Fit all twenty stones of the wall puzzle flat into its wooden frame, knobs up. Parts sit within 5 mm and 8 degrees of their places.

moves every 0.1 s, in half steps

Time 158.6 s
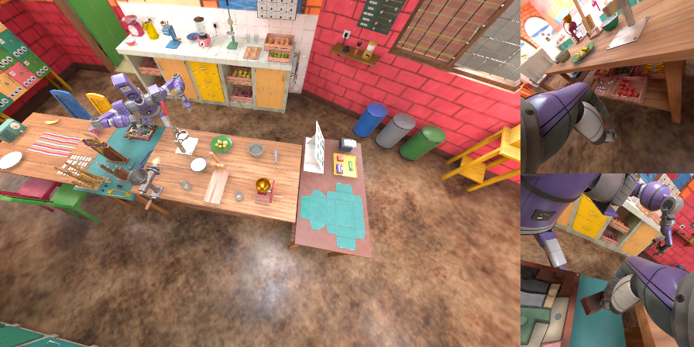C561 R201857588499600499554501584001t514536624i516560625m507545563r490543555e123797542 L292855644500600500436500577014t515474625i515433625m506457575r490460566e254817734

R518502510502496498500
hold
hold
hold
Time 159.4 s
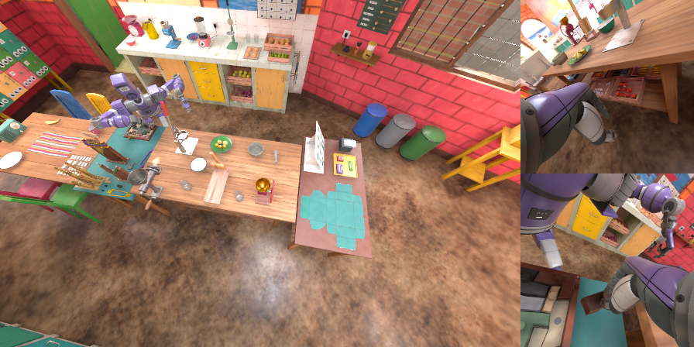C561 R200857590500600500555500583001t515536624i516560625m507545563r490543555e117797545 L290856641500600500438500579014t515474625i515433625m506457575r490460566e254817732

B464488444
B458486435
B454485427
B452485426
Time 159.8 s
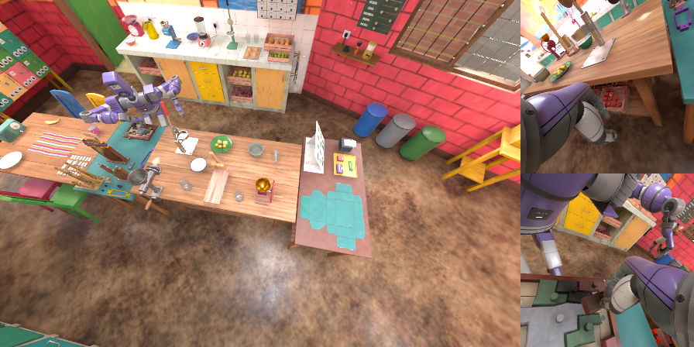C561 R174857594500600500569500573001t515536624i516560625m507545563r490543555e083797566 L271855630500600500453500588014t515474625i515433625m506457575r490460566e252817725

B453485428
B457486433
B464488443
B472490455
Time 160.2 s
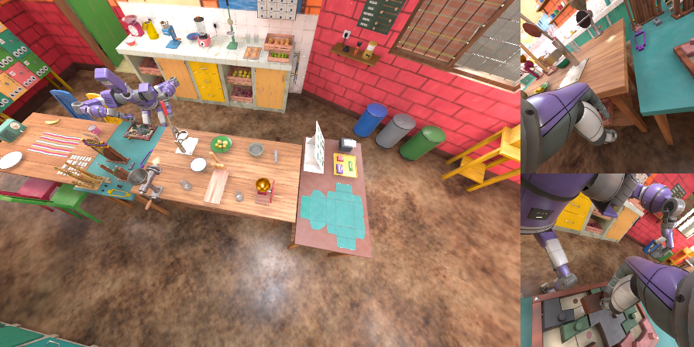C561 R141857608501600500583499555001t515536624i516560625m507545563r490543555e050797596 L244855621500600500474500596014t515474625i515433625m506457575r490460566e247817718

R502500500500500502500 B480493467
B490496483
hold
hold
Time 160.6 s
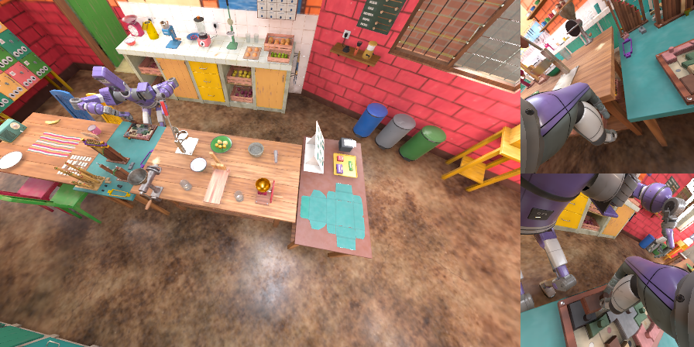C561 R133857613500600500587500550001t515536624i516560625m507545563r490543555e042797607 L236855619500600500480500598014t515474625i515433625m506457575r490460566e246817716

R502500498
hold
hold
hold
